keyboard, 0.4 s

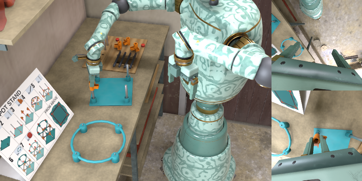R -257 1089 1308, -18 98 -5, -26 1 97, 21. L 141 848 978, 0 100 0, 57 0 -82, 110. Base. Camera 1228, -2 66 75, 100 4 0

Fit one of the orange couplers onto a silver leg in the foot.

R> f4 q3 x21
